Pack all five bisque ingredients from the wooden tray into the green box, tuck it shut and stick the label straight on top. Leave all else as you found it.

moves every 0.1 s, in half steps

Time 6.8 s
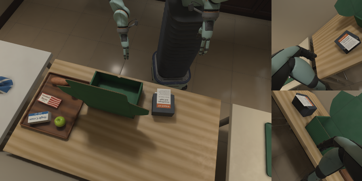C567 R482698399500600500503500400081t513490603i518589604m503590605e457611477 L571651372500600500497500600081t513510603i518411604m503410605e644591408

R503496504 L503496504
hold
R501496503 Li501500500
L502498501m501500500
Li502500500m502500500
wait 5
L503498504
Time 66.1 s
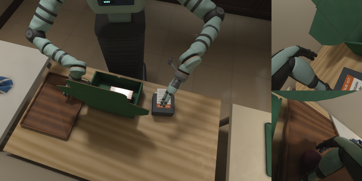C567 R404719340500600500417500444077t513494605i518584605m503584605e365660398 L534679317487597478549526583081t513510603i520411604m505411605e591643407

hold
R499498502
Rt500503500i500498500m500497500
Rt500508500i500492500m500492500
Rt500511500i500489500m500488500
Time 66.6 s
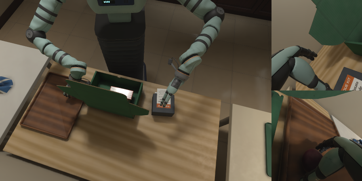C567 R404720340500600500417500444071t513498605i518581606m503581605e365661398 L534679317487597478549526583081t513510603i520411604m505411605e591643407

Rt500511500i500490500m500488500
Rt499500500i500501500m500499500
Rt500505500i500498500m500499500
Rt500511499i500493499m500497499
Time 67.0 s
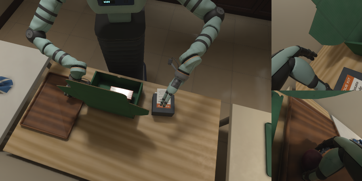C567 R404720340500600500417500444054t513506605i518574606m503573605e365661398 L534679317487597478549526583081t513510603i520411604m505411605e591643407

Rt501515499i500489499m501494499
Rt500497500i500502500m501500500
Rt500503500i500498500m500499500
Rt500509499i500494500m500497500
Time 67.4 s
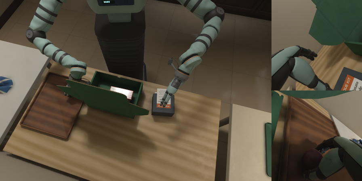C567 R404720340500600500417500444051t513508605i518572605m503572605e365661398 L534679317487597478549526583081t513510603i520411604m505411605e591643407

Rt501515499i500491500m500496500
R501492503t501513499m500496500
R501476503t501514498i499490499m500494499
R499456502
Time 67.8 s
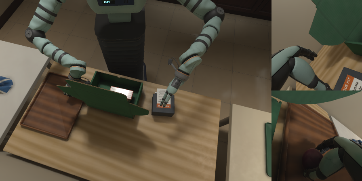C567 R404717340500600500417500444048t513510605i518571605m503571605e365660398 L534679317487597478549526583081t513510603i520411604m505411605e591643407

R499442502
R501438507
R504438515
R504442520
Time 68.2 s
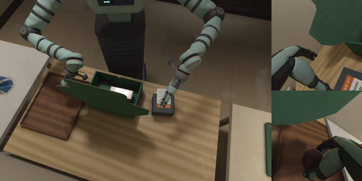C567 R405704342500600499417500444048t513510604i517570605m503570605e362655397 L534679317487597478549526583081t513510603i520411604m505411605e591643407

R506452520
R505466518
R504480511
R500492504
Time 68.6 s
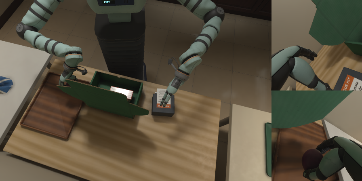C567 R406698345500600500417500444048t513510604i517570605m503570605e361651396 L534679317487597478549526583081t513510603i520411604m505411605e591643407

hold
hold
R522486504501490498500
R548474505501478498500
R566468505500470500500
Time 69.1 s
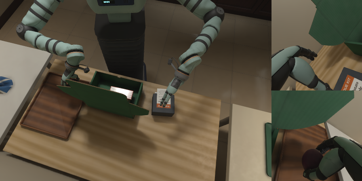C567 R409696345500600500420500439048t513510604i517570605m503570605e362650394 L534679317487597478549526583081t513510603i520411604m505411605e591643407

R578466504500466500500
R582470504500466500500
R582478504500466500500
R584492504500464500500
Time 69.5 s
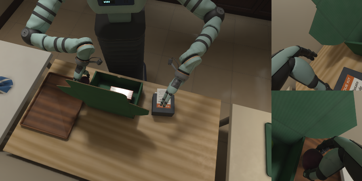C567 R429690345500600500441500419048t513510604i517570605m503570605e371650386 L534679317487597478549526583081t513510603i520411604m505411605e591643407

R582508505499464497500
R567532503499464497500
R548554501500466500500
R526566501501474498500
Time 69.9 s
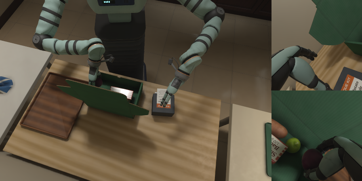C567 R444697345499600501465500406048t513510604i517570605m503570605e380658386 L534679317487597478549526583081t513510603i520411604m505411605e591643407

R508570502499484497500
R500570504
R498566508
R497554507
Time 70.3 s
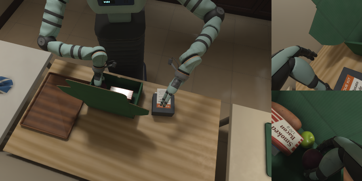C567 R446713346500600500472500404048t513510604i517570605m503570605e380665390 L534679317487597478549526583081t513510603i520411604m505411605e591643407

R497540505
R498528504
R497518501t500511499i500493500m500496500
R499508502t500504500i500498500m500499500
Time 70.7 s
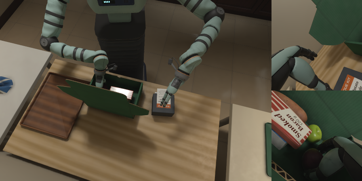C567 R446720346500600500472500404048t513509604i517571605m503570605e381667392 L534679317487597478549526583081t513510603i520411604m505411605e591643407

Rt500499500i500501500m500501500
Rt500499500i500501500m500501500
Rt500498500i500502500m500502500
Rt500498500i500502500m500503500
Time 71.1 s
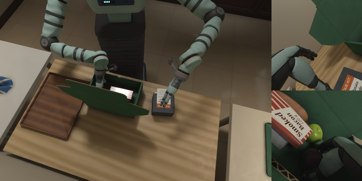C567 R446721346500600500472500404053t513507604i518573605m503572605e381668392 L534679317487597478549526583081t513510603i520411604m505411605e591643407

Rt500494500i500505500m500505500
hold
Ri500502500
Rt500499500
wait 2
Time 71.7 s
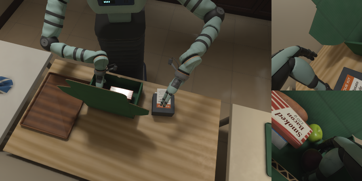C567 R446721346500600500472500404062t513502604i518577605m503577605e381667392 L534679317487597478549526583081t513510603i520411604m505411605e591643407

R497476501e495486491
R497454501
R500444500
R498438499t500497500i500502500m500503500
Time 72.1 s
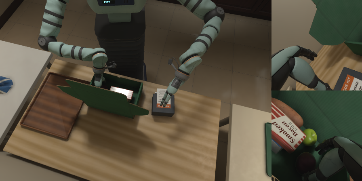C567 R446713346500600500472500404062t513502604i518577605m503577605e380665390 L534679317487597478549526583081t513510603i520411604m505411605e591643407

R496430498495500502500t500492500i500508500m500508500
R498428499489500504500t500488499i500510500m500512500e499478484
R500440504481500507500i500508499
R502452510474500508500i500505499
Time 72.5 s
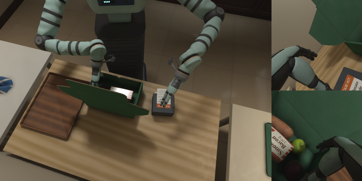C567 R445698345498600492472491404081t513491604i518587605m503588605e379661388 L534679317487597478549526583081t513510603i520411604m505411605e591643407

R503458512470500508500
R502462514472500509500
R501470512476500509500
R501478507482500505500
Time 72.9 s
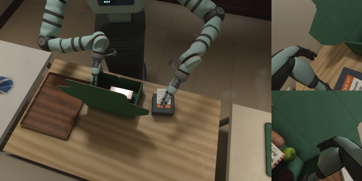C567 R446690347492595471473470408081t513490603i518589604m503589605e381664389 L534679317487597478549526583081t513510603i520411604m505411605e591643407

R500488504492500503500
R498496504
hold
hold
hold
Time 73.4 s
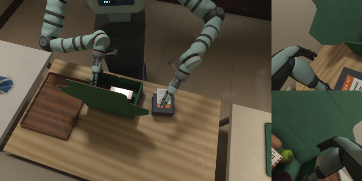C567 R446689347491594468474466410081t513490603i518589604m503589605e382665389 L534679317487597478549526583081t513510603i520411604m505411605e591643407

hold
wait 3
B498501496
B491506483
B483512465
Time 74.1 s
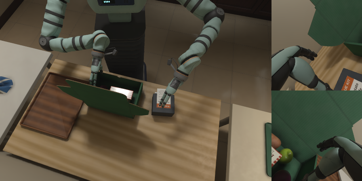C567 R444690349490594468472467410081t513490603i518589604m503589605e382665393 L531680316486597478551526582081t513510603i520411604m505411605e591643406

B476517450
B471520442
B470521439
B472519443
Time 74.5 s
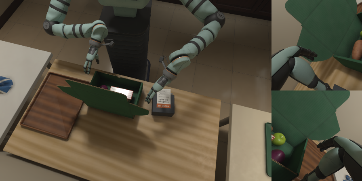C567 R436689368485594470457466416081t513490603i518589604m503589605e381665421 L516679321483596480564526572081t513510603i520411604m505411605e590643398

R498500495500500500500 B476516452
B483511466
B493505484
hold
